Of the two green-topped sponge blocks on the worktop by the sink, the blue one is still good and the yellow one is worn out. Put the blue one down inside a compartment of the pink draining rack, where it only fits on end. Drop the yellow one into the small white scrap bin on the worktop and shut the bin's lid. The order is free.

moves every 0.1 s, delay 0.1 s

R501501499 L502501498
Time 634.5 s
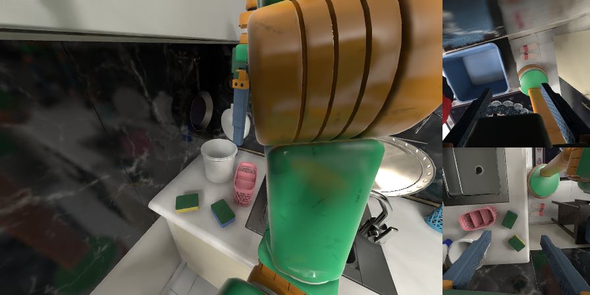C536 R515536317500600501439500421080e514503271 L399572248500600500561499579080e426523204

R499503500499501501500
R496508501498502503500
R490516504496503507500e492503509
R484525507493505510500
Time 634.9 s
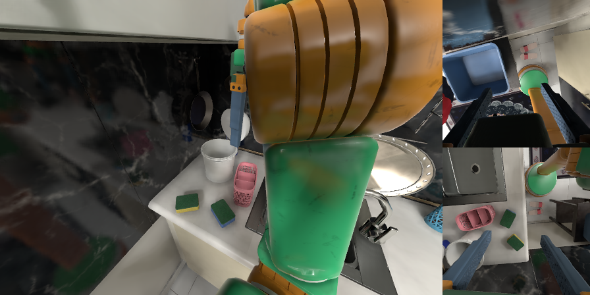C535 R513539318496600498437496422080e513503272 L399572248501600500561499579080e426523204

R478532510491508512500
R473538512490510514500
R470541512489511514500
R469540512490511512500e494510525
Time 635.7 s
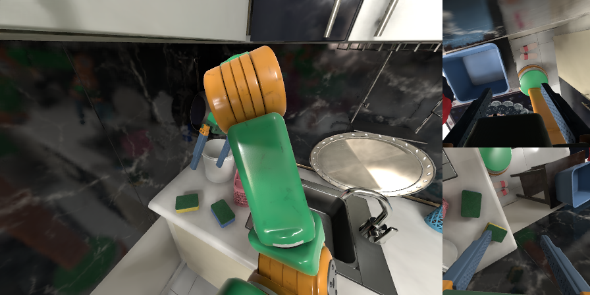C536 R489572329463590478427457446080e507510290 L399572248500600500561499579080e426523204

R472539516504491497500e475528520
R474538515507485495500e469534515
R477535512509480494500e470535511
R480533509510477494500e473534506
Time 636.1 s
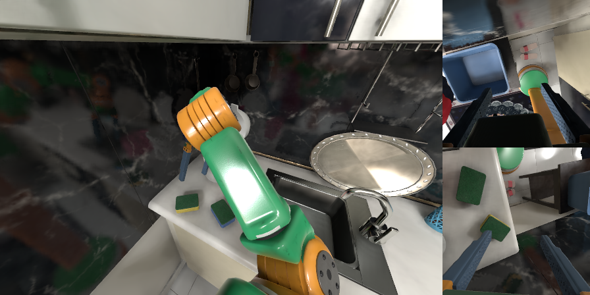C536 R477589337473594477435465432080e497522299 L399572248500600500561500579080e426523204

R482531507511476494500e477532505
R484529506511475494500e482529502
R487527505510475494500e484529500
R489527504510475494500
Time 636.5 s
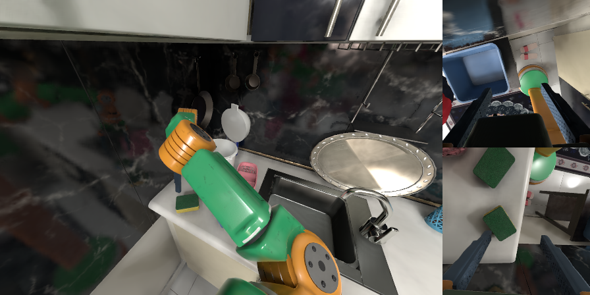C536 R470602341491598485462482409080e488534300 L399572248500600500561499579080e426523204

R491527504510475493500
R494527505509475493500
R496524505508478493500
R499521504508481494500
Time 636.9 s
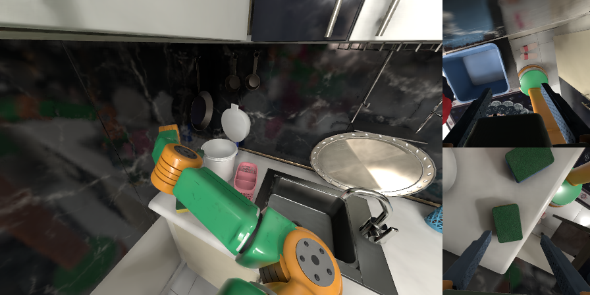C536 R466614345506600497497497400080e482544298 L399572248501600500561499579080e426523204

R501516503506485496500
R502510501504491497500
R502505500503495499500
hold
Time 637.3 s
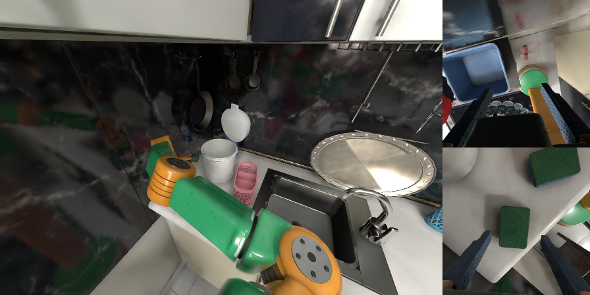C536 R465621347513599507517504402080e479550296 L399572247501600500561499579080e426523204

hold
R502499497500500500500
hold
R503500498
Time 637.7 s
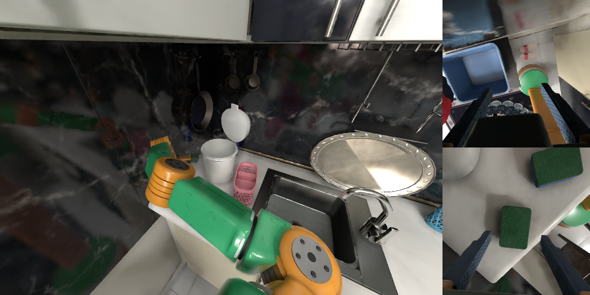C536 R465621347513599507518505402080e479550296 L399572248501600500561499579080e426523204

R503503498
R504506498500500502500
R505511499499500503500
R506517500499500504500
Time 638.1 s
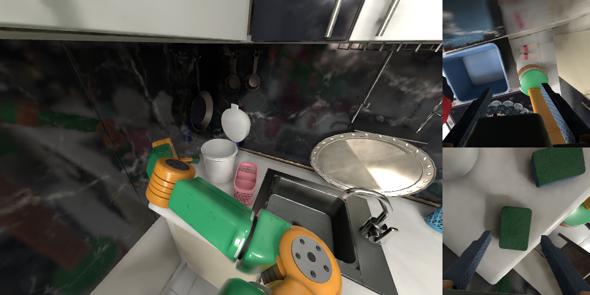C536 R465623347511599507518505402080e479550296 L399572248501600500561499579080e426523204

R506522500499500504500
R505525500499501504500
R504525500
R503524499500500501500
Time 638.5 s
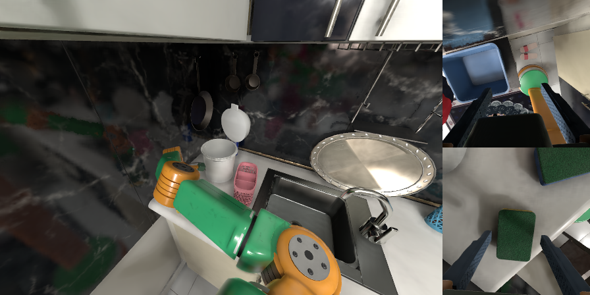C536 R467633348506600505517504402080e480554298 L399572248501600500561499579080e426523204

R502519498
R503512497
R503506497
hold
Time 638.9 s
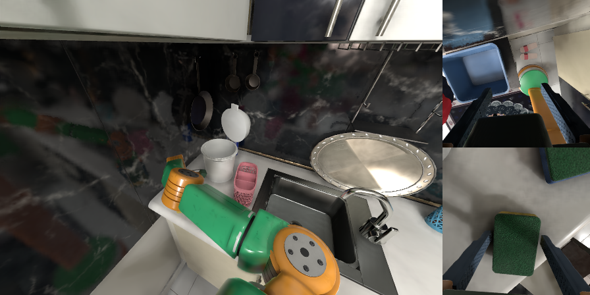C536 R467641348506600505517504402080e482560300 L399572247501600500561499579080e426523204

hold
hold
R502499497
R502499497500500500471
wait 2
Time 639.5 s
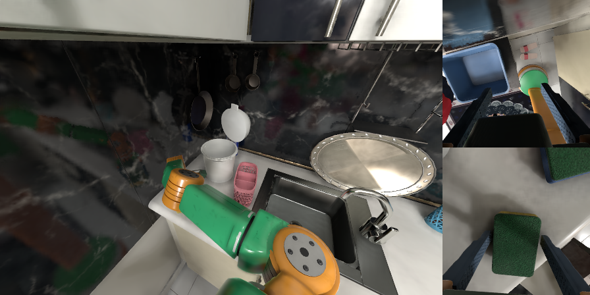C536 R467641348506600505517504402076e482561300 L399572248501600500561499579080e426523204

hold
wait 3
R502499497
R502495497
R503489498
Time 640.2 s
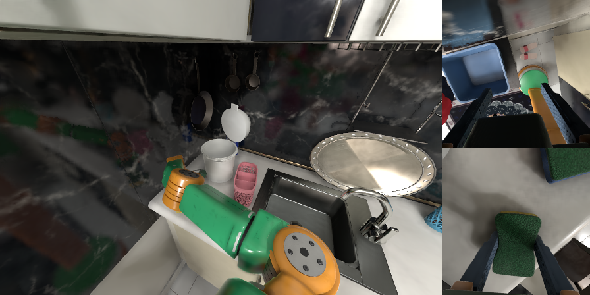C536 R467641349506600505517504402053e482561301 L399572248501600500561499579080e426523204

R504479501502498499500
R506470504504496497500
R510462510507494495500
R513457517511492492500
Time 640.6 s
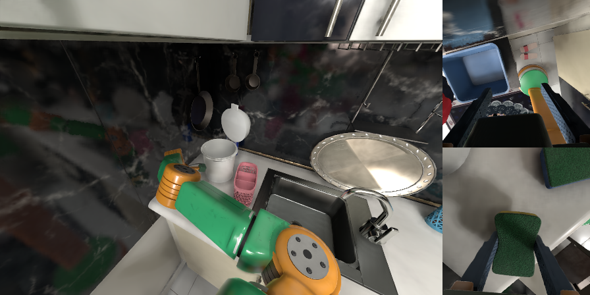C536 R468632350508599508520507402053e480555298 L399572247501600500561500579080e426523204

R517456524513491490500
R521456529515490488500
R523457532516490487500
R524459534517490486500
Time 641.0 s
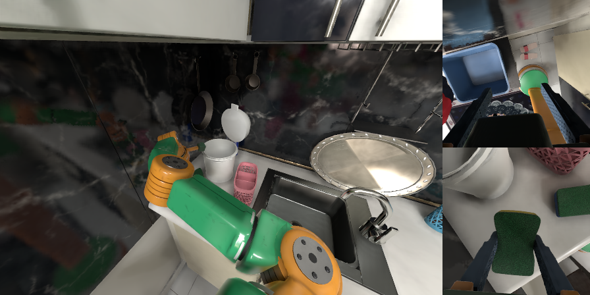C536 R474613361519594528535520408053e479547295 L399572248501600500561499579080e426523204

R526461535517489485500
R527463536517487485500
R528470538516486484500
R529478539515485484500
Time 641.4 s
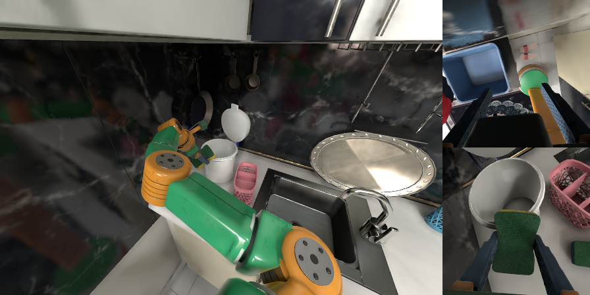C536 R485595376531579553555531422053e478545293 L399572248501600500561499579080e426523204

R528493537513485487500
R527507533510485489500
R524518525507488493500
R520522517504491496500
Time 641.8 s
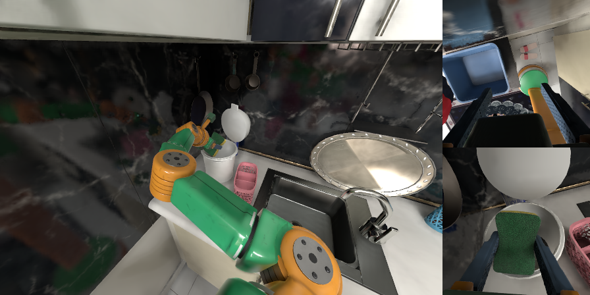C536 R497591393531561573576529442053e480547297 L399572248501600500561499579080e426523204

R514520508502494499500
R508514502
R504507499501499500500
hold
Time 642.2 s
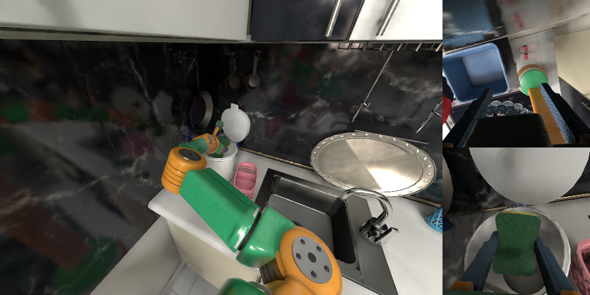C536 R503600398526557577582529451053e483549302 L399572247501600500561499579080e426523203

R502500497
hold
R502499497500500501522
hold
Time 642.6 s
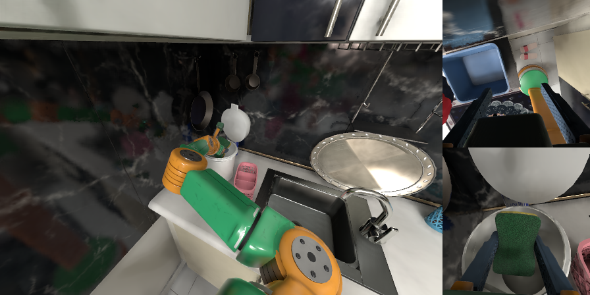C536 R503600398526557578582529451053e484549302 L399572248501600500561499579080e426523204

R502500498
hold
hold
hold
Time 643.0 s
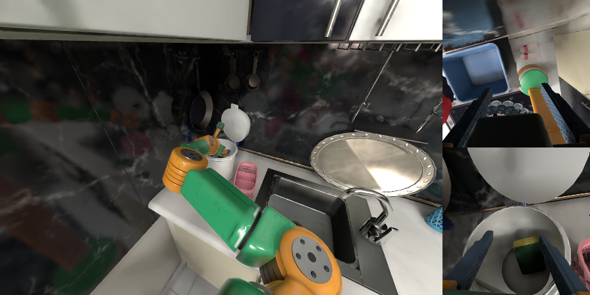C536 R503600398526557578582529451075e484549302 L399572248501600500561499579080e426523204

hold
R502499497
R503499496
R503499495
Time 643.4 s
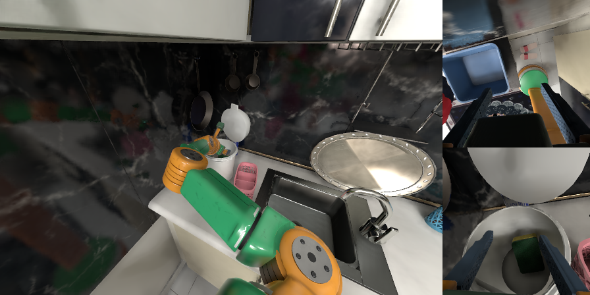C536 R503600398526557578582529451075e484549302 L399572248501600500561500579080e426523204

hold
hold
hold
R504494496500500497460
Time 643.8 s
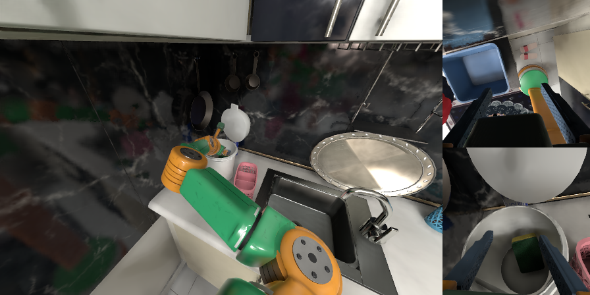C536 R503600398526557578582529451075e484548302 L399572248501600500561499579080e426523204

R508487493501502494460
R516481489502504491460
R526478485503505487460
R538481482504506483466
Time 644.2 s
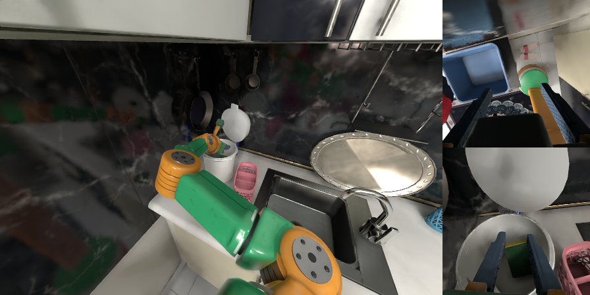C536 R508594395535553577583521448024e481548299 L399572247501600500561500579080e426523204

R548485481505507480500
R554487485506507478500
R556488489508505477500
R556485497509502475500
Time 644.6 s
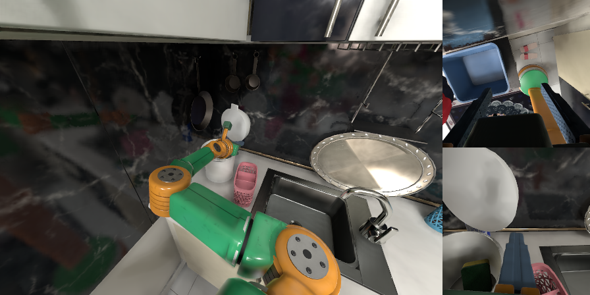C536 R528588388555533577581500442000e478554295 L399572248501600500561499579080e426523204

R552482504510500474500
R543478512510496474500
R532474519510492473500
R518473523508488472500
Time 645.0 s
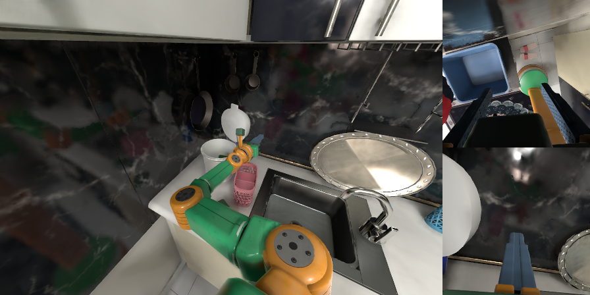C536 R548579392559499581579476443000e484574299 L399572248501600500561499579080e426523204

R505473525506485473500
R495473525503483474500
R489474526500481474500e550516512
R486475525498480474500e549506515
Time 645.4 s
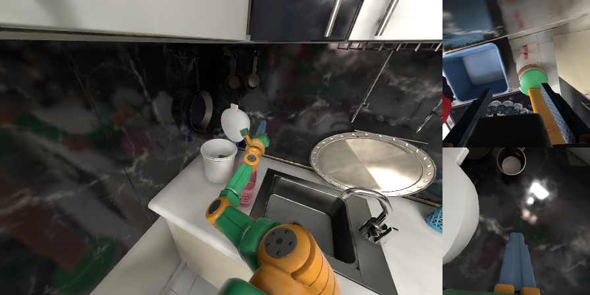C536 R549568404533475591575448458000e502590303 L399572248501600500561499579080e426523204

R483478524496480475500
R481479522495482474500
R479479518495483473500
R478482513494484473500
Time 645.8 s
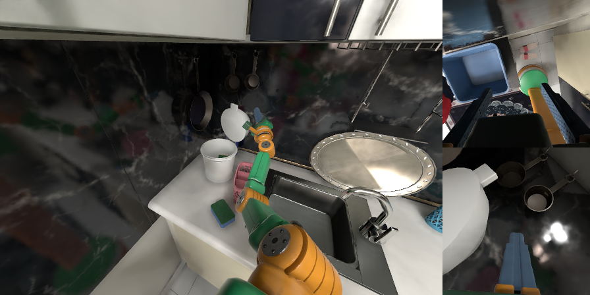C536 R541558415497476597557420482000e522589310 L399572248501600500561499579080e425523204

R477485509494486472500
R476488505496488471500
R476493501497489471500
R476498495498491474500
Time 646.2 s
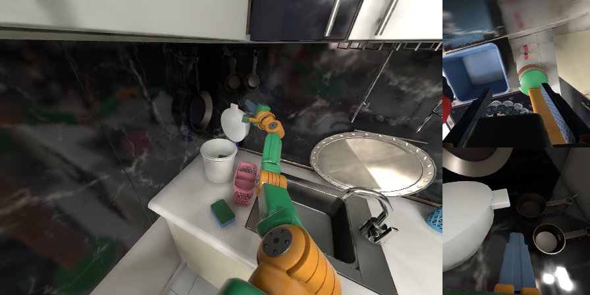C536 R530552420471491595520402497000e534577316 L399572247501600500561499579080e425523204

R474502489499493478500
R472504481501493483500
R470505474502493487500
R469505470502491488500
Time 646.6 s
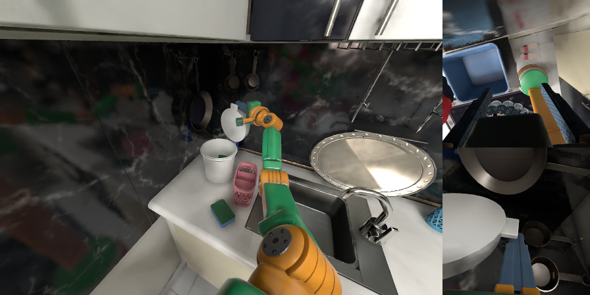C536 R518553415461503592490401499000e535575316 L399572247501600500561500579080e425523204

R468506468502489488500
R468509469503488487500
R468513469503488486500
R470518470503488486500
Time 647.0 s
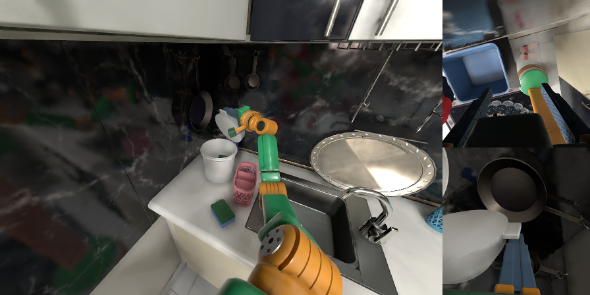C536 R504557403449509585471405493000e536583312 L399572247501600500561500579080e426523204

R471521472503488486500
R473525474503488486500
R475529475503488486500
R478532477502488486500
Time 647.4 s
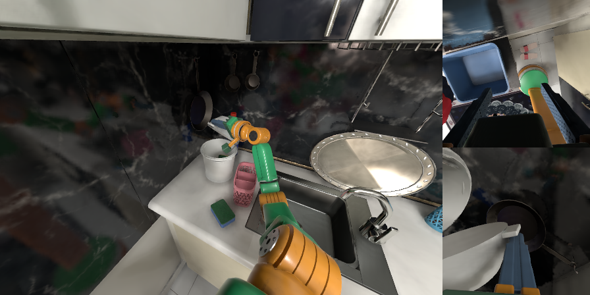C536 R491567393438518577453413483000e537589308 L399572248501600500561500579080e426523204

R481534480502489486500
R484534483503489487500
R487534486502490488500
R491530488502492489500
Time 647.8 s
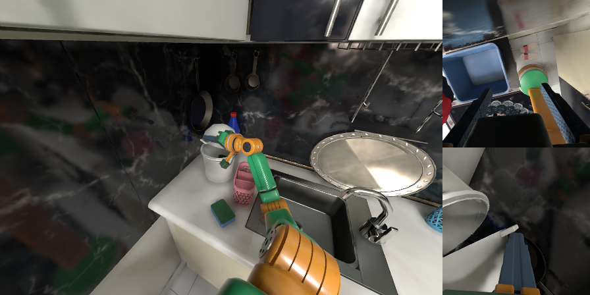C536 R483582385431529567440425471000e538593304 L399572248501600500561500579080e426523204

R494524489502493491500
R498514487501494493500
R500503483500496495500
R502491478500498497500
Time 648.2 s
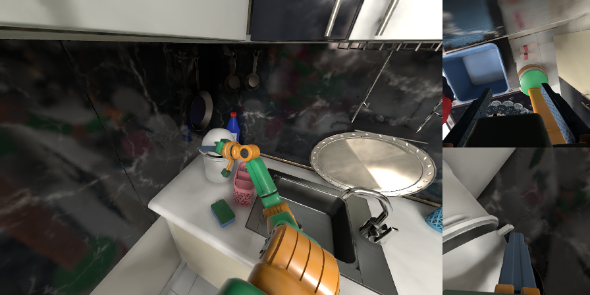C536 R481591381429536561435434463000e540594302 L399572248501600500561500579080e426523204

R503482476
R503483480
R502489487
R501494493
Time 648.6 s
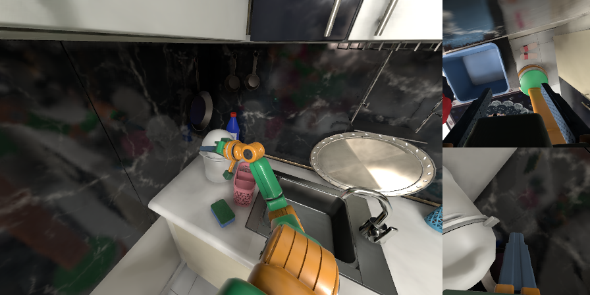C536 R481585373430538560434435463000e543595301 L399572248501600500561500579080e426523204

hold
hold
hold
hold
hold
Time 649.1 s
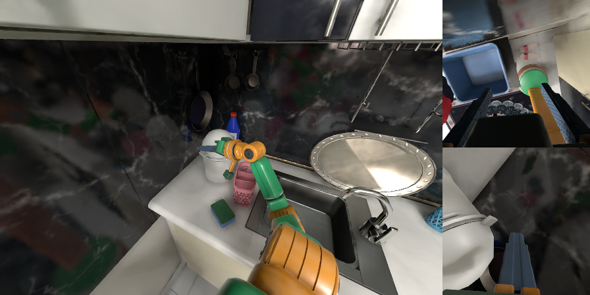C536 R481584372429538560434435463000e543594300 L399572248501600500561500579080e426523204

R500500498
R499499499
hold
hold
R501500497
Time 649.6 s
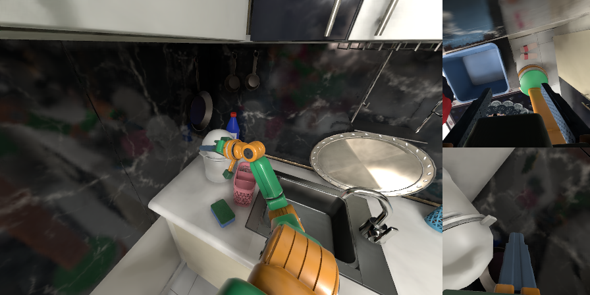C536 R481584372429538560434435463000e543594301 L399572248501600500561500579080e426523204

hold
R502501496500499499540
R503504492499498497540
R507510486497497494540
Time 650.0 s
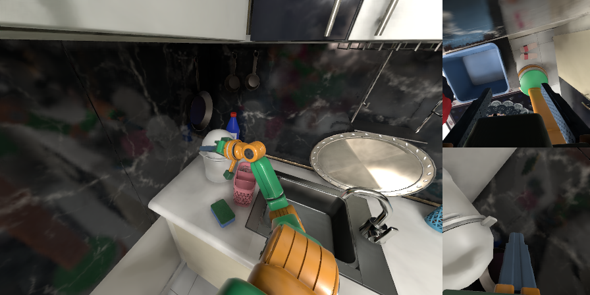C536 R481585371429539559433436462000e544594300 L399572248501600500561500579080e426523204

R510515478495495491540
R513521470493493487540
R517526464492491482540
R519529462491491479540
